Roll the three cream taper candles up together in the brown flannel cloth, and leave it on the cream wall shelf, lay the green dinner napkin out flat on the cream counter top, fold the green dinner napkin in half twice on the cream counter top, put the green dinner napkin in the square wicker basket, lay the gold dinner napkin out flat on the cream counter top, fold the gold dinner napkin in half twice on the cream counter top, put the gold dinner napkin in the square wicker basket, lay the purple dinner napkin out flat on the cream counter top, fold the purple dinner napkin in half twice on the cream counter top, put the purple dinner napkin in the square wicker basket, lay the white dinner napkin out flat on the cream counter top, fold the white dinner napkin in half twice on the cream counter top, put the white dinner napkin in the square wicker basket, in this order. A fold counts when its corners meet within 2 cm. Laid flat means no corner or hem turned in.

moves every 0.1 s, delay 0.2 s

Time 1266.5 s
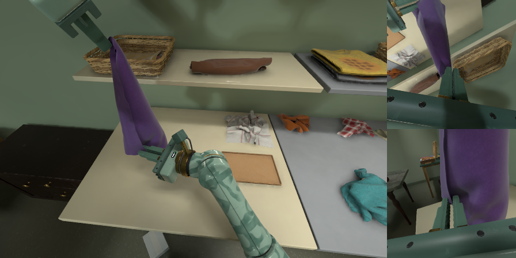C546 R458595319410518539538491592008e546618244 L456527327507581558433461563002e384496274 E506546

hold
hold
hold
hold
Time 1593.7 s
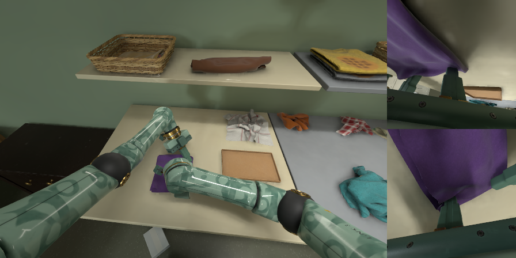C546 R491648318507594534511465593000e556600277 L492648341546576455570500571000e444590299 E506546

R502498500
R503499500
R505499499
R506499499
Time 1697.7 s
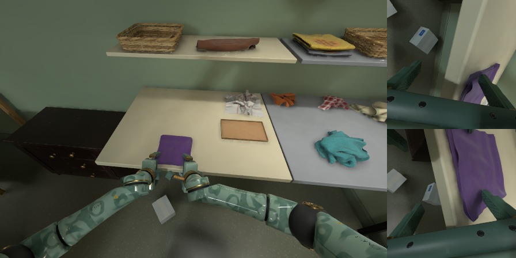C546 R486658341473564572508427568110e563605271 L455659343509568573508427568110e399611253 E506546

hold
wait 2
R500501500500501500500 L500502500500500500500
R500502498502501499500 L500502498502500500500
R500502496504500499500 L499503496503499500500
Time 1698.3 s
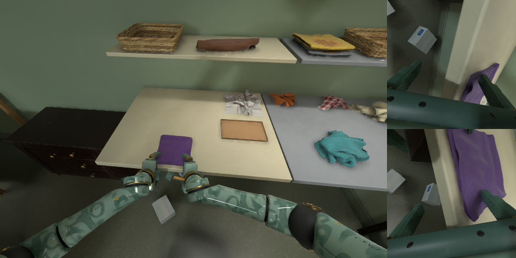C546 R486659341474563573508426567110e563605271 L455659343509567574508426567110e399611253 E506546

R500503493506500499500 L499503492505499499500
R499503490507500500500 L498504489506500499500
R498503487507500500500 L498504487507500500500
R498503487507500499500 L498504487507500500500
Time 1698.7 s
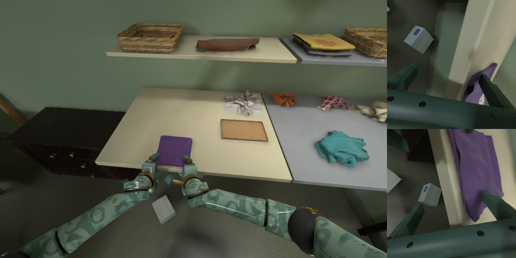C546 R486659339475559577507422562110e563607268 L455660341509562578507422562110e399611250 E506546

R499503488507500499500 L498504488506500499500
R499503489507500499500 L498504489506500499500
R500503490506500499500 L498504490506499500500
R500502491506500500500 L498504491505499500500
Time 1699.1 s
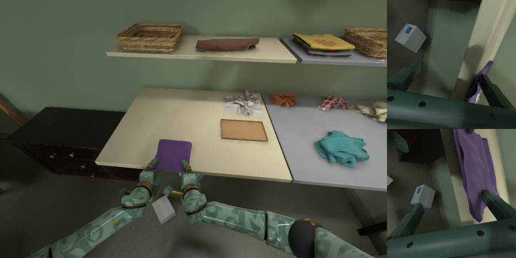C546 R485660334475550583506416553110e562610263 L454661336510553584506415553110e399612242 E506546

R499502493505500500500e498502496 L499504493504500499500
R499501495504500500500 L499503494504500499500
hold
hold
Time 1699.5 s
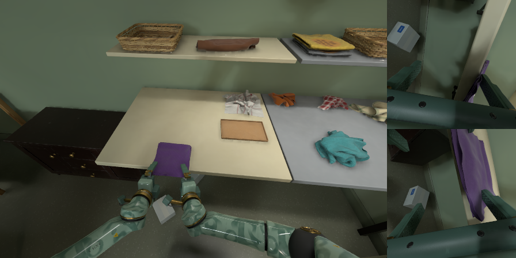C546 R485661331475543587505411545110e561612260 L454661333511545589505411545110e400613237 E506546

hold
hold
hold
hold
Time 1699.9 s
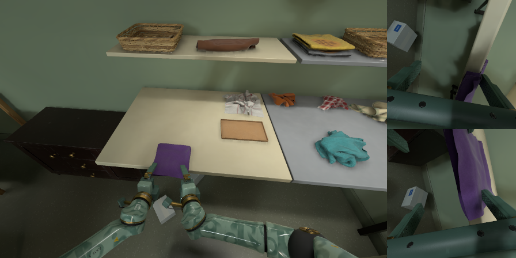C546 R485661330475541588505410544110e561612259 L454662332511543590505410543110e401613235 E506546

hold
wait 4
R500498501502500499500 L499500500501500500500
R500495502504501499500 L499497500503500500500
R500492502506501500500 L500494501505499500500
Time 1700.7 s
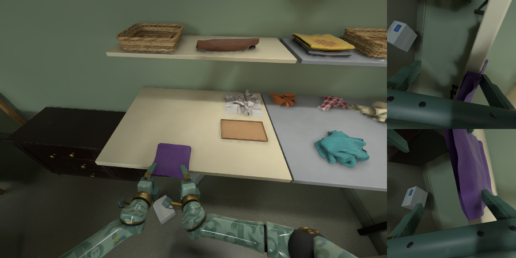C546 R485661330475541588505410544110e561612259 L454662332511543590505410543110e401613235 E506546

R500491501507500500495 L500491502506499499495
R501492500509500499500 L500491503508500499500
R500492500510500499496 L500491503511500499490
R500491500512500499500 L500492502512500499500
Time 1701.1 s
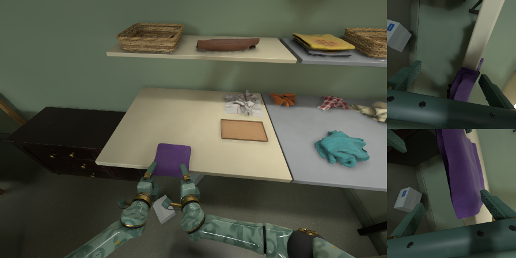C546 R485658331476534591504407536105e561613259 L454659333511537592504407536110e402613233 E506546

R500491500513500499495 L500492502513500499494
R500491499514500499500 L500492502513500499500
R500491499514500499495 L500491502514500498495
R500492498514500498500 L501491502514500498500
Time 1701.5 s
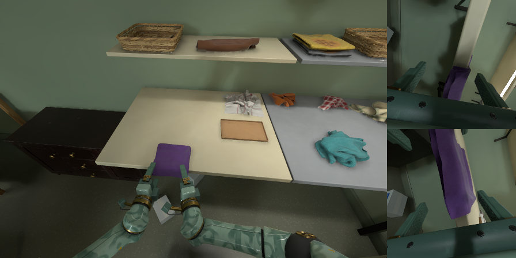C546 R485655331477519595502402520096e559613257 L454656334512520597503402520094e404614232 E506546

R500493498513500498495 L501492502513500499495
R499493498512500499500 L500493501512500499500
R500494498511500499494 L500494500511500499493
R500496498508500499500 L500496498509500499500
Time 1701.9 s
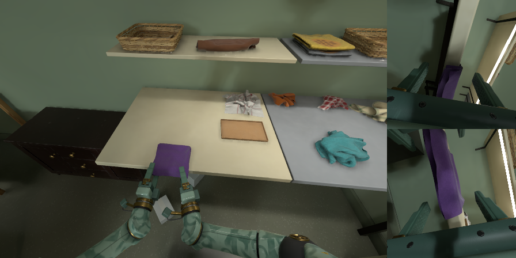C546 R485652330477500597500400499086e555614256 L454652335512500599500400500084e406615235 E506546

R500498498506500500493 L500496497508500499493
R500499498504500500500 L500496495507500499500
R500498498504500500493 L500497494505500499493
R500498498503500500500 L499497495504500500500
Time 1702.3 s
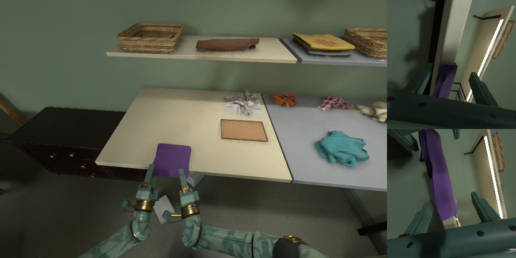C546 R485650330477487596498401487073e552614255 L454650334512485598498401485070e408616237 E506546

R500499498503500499494 L499497496504500500493
R500498499 L500497498
R500497500501501500494 L500497499501499500494
R501495501501501500500 L500497499
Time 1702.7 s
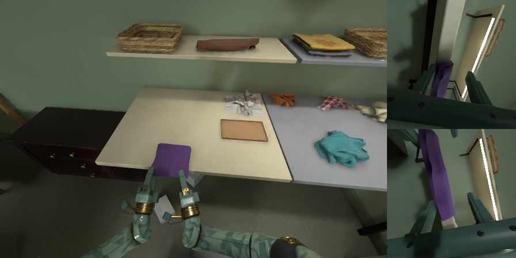C546 R485649329476483596498402482060e550614255 L454649332512478597497402479056e409617237 E506546

R500494500501500500494 L500497500500500500493
R500494500 L500497500
R500495500501500500496 L500497500500500500494
R500496501500500500500 L500497500499500500500
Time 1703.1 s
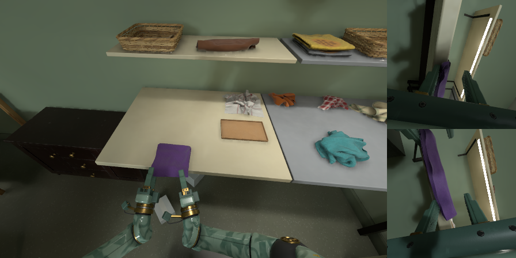C546 R485648329477481595497402480048e551614255 L454648332511478597497403478043e409617237 E506546

R500496501498500501495 L500496500497500500495
R500497501497500501500 L500496500496500500500
R501497501496500500495e508498505 L500497500496500501494
R501498502497500500500 L500498500496500501500
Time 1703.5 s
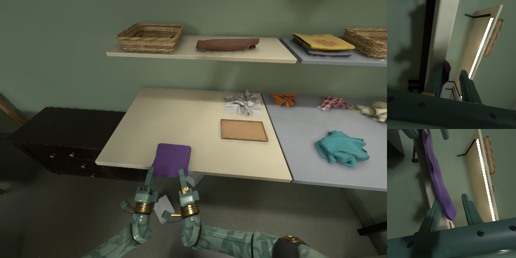C546 R485646329477482596498402481039e552614255 L454647332511480597497402480032e408616236 E506546

R500499501498500500500 L500498500497500500500
R500499500 L500499500498500500500
R500499500499500500500 L500499500
hold
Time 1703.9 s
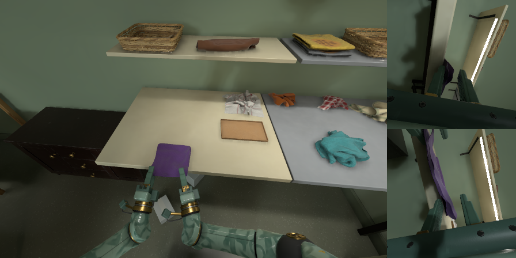C546 R485645330477486596498401485034e555614257 L454646332511485598498401486026e406615234 E506546

hold
hold
R500499498501500500500 L500499499501500500500
R500499497503500500500 L500499498502500500500
R500498496503500500500 L500499497502500500500
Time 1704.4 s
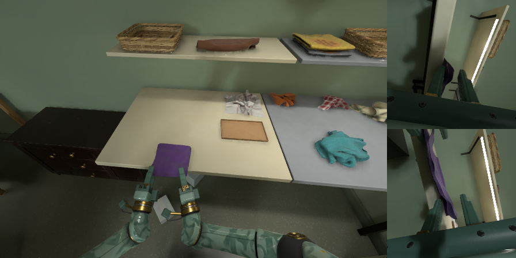C546 R485645330477487596498401486034e555614257 L454646332512486598498401486026e406615234 E506546

R500498495503500500503 L500498496503500500500
R500497495504500500500 L500498496503500499500
R499497496 L499499497502500499500
R499497497502500499500 L499499498501500500500
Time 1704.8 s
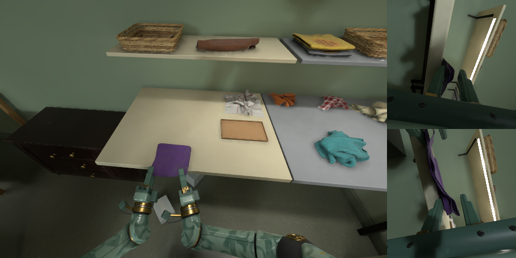C546 R485644328477483596498402482036e554614256 L454645331512483598498401483026e406615234 E506546

R500498497
R500498498500500500500 L500499499
hold
hold
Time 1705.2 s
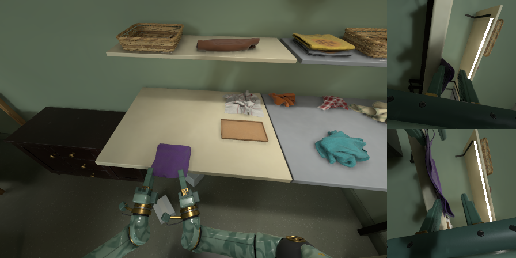C546 R485644327477480595497402479037e554614255 L454645330512481597497402481026e406615234 E506546

L500499500
hold
R500500501
R500500502499500500497 L500500501499500500500
R500500504498500500497 L501500503498500500500
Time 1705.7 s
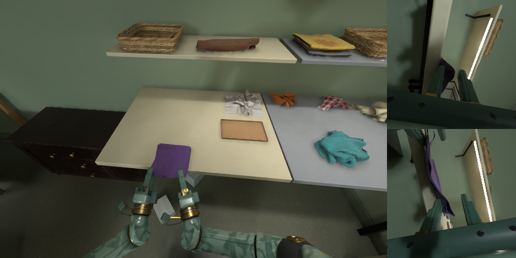C546 R485643327477481595497402479037e554614255 L454645330511481597498402481026e406615234 E506546

R501500505498500500500 L501500504498500501500
R501501505498500500500 L501500504498500500500
R501501505498500501500 L500500504498500500500
R501500504498500501500 L500499503498500500500
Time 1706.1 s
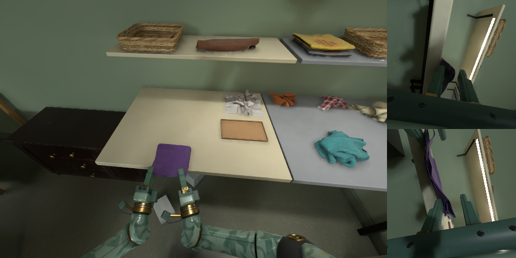C546 R485643329477483596498402482034e555614256 L454645331512483598498401483026e406615234 E506546

R500500503 L500499502
R500500501
hold
hold
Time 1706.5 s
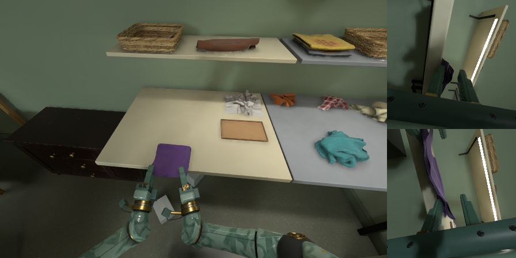C546 R485644331477485596499401484034e555614257 L454645333511486598498401486026e405615234 E506546

R500501500498500500495 L501501500498500500497
R500501500496500500490 L500501500496500501493
R500501500495500500500 L500501500495500501500
R500502500494500500495 L500501500495500500495
R500503501493500501500 L500502501494500500496
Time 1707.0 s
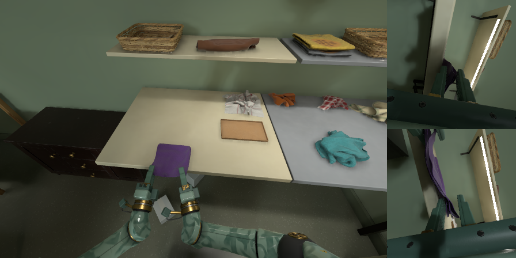C546 R485644330477488597499401487024e556614257 L454645333512489599499401489019e405615234 E506546

R501503501493500501493 L500502501494500501497
R501503501494500501500 L500502500495500501500
R500503500495500501496 L500502500495500501496
R499503500496500500500 L500502500496500500500
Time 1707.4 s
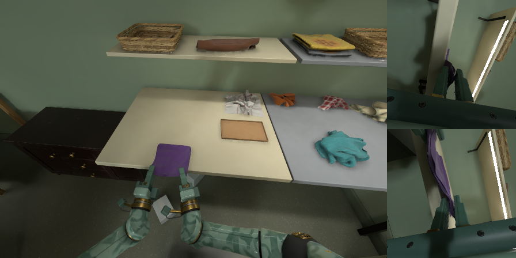C546 R485645331477497597500400497012e558614257 L454646333512497599499400497011e404614232 E506546

R500503499497500500495 L500503500497500500495
R500503500497500500500 L500503499497500500500
R500503500 L500502499
R500501500499500500500 L500501500499500500500
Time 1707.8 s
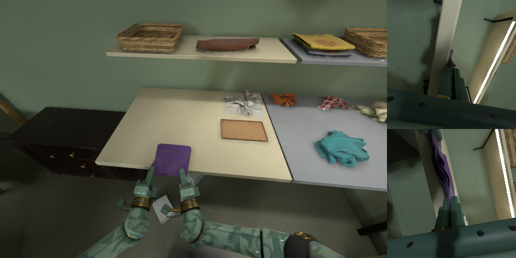C546 R485647331477503597500400503003e559614257 L454647333512503599500400503003e404614231 E506546

hold
hold
hold
hold
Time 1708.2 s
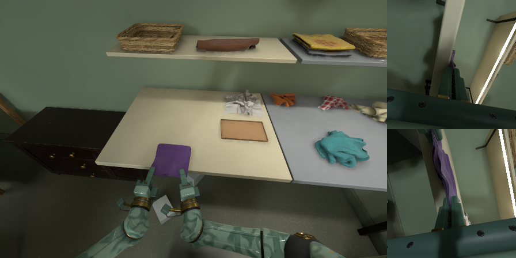C546 R485648331477505597500400505003e559614257 L454648333512505599500400505003e404614231 E506546

hold
R500498500498500501500 L500498500498501501500
R500495500495500501500 L500495500495501501500
R500491501494501500500 L500491501494501501500
R501488502493501500500e507498505 L500488502493501501500
R500486502492501501500e507497505 L500487502492502501500
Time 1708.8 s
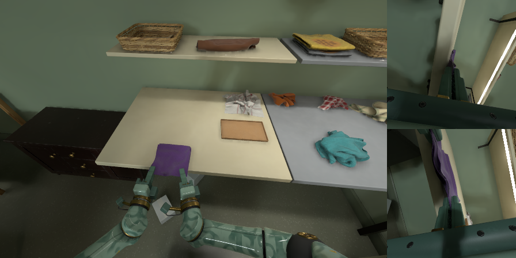C546 R485646331477509597501400510003e560613257 L454647333512510599501400510003e403614230 E506546

R500485503492502501500e506498504 L500486503492502501500
R501486504492501501500 L500485503492500501500
R502486504492500501500 L501485504492499501500
R502486505491499501500 L502486505491499501500
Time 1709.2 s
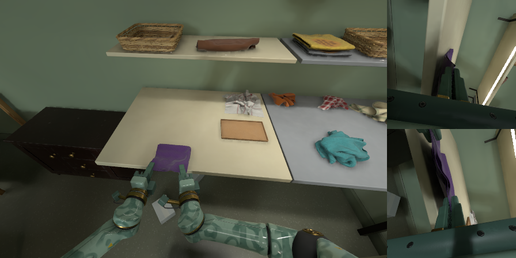C546 R485640332479520596503402521003e563612258 L454641335514521597503402521003e400612230 E506546

R502485506491499501500 L502485505490500501500
R503484507491499501500 L503484506490500501500
R503483508490500501500 L503484507490499501500
R503482509490500501500 L504483507490499501500
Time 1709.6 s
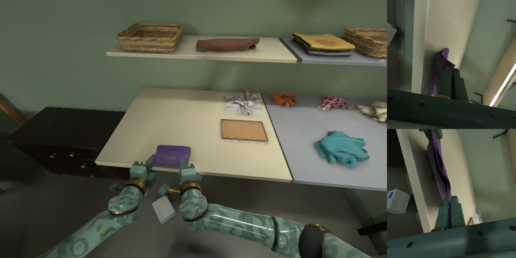C546 R486634334478532592504406534003e566611261 L455634337513534593505406534003e397611234 E506546

R502482509491499501500 L503482507491499500500
R502481509491499501500e502490513 L502481507491499500500
R502480509491499501500e501490514 L502480508491500501500
R502478509491499501500e498491514 L502477509491500501500
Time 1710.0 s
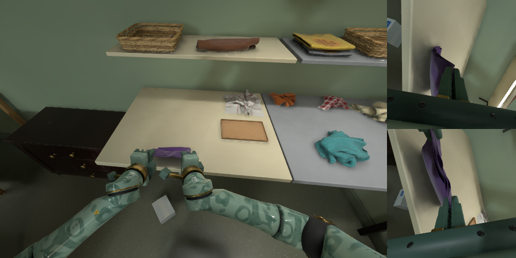C546 R487626338476545586505412547003e567608265 L456627340511547588505412547003e397611243 E506546

R501474511492500501500e495490515 L502475510491500501500
R501471513492500501500 L502471512492500501500
R501469513492500501500 L502468513492500501500
R502470512492500501500 L502469513492500501500
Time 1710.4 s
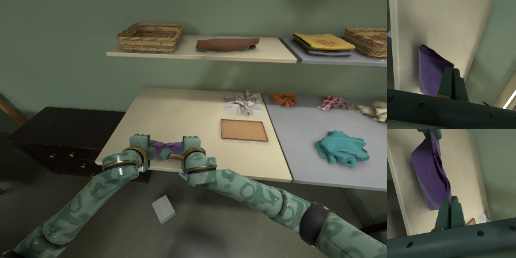C546 R488616343475555580507419558003e567604271 L457617344510558581507419558003e402612253 E506546

R502472512493500500500 L502472512493500501500
R501479509494500500500 L501480509494500500500
R500486505495501500500 L500487505495500500500
R500493502 L500493502
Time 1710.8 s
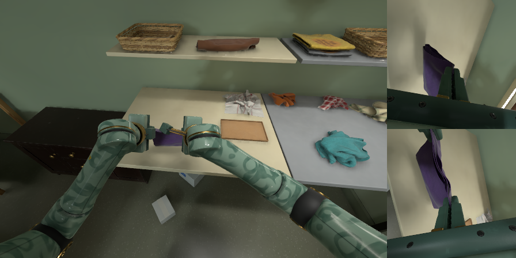C546 R489604348474563573507426566003e563598278 L457604350509566574508425566003e411611266 E506546

L500497500499499500500
hold
hold
hold
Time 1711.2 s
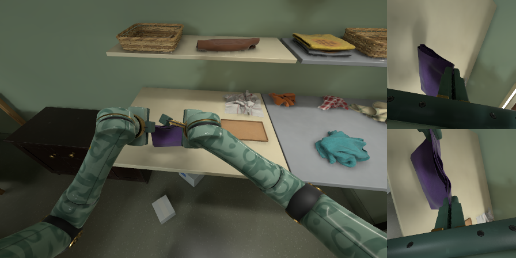C546 R489601349474565571508428569003e561596280 L458602351509569572508428569003e415611271 E506546

hold
hold
hold
R500494500 L500495500
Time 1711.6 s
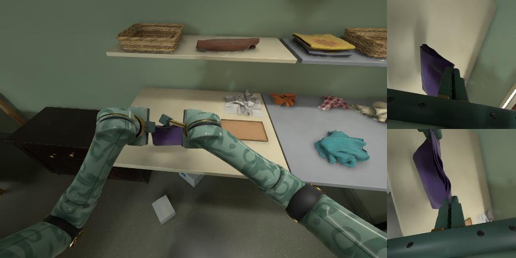C546 R489601349474565571508428569003e561597280 L458602351508569572508428569003e416611271 E506546

R500488500501500500500 L500488500
R499479501 L500479501501500500500
R499471502502500500500 L499471501502500500500
R499463502502500500500 L498463502502500500500
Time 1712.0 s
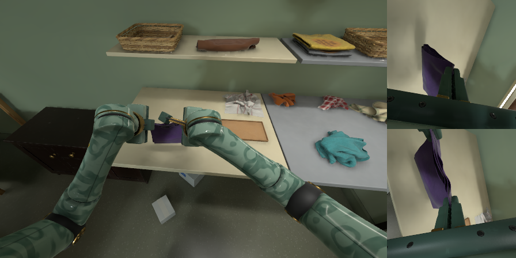C546 R489598349474565572508427568003e560596281 L458598351509569572508428569003e417610272 E506546

R499458502502500500500 L499458502502500500500
R499454502502500500500 L499454502503500500500
R500453503503500500500e488477516 L499453502e539484527
R500462502 L500462502502500500500e538485522
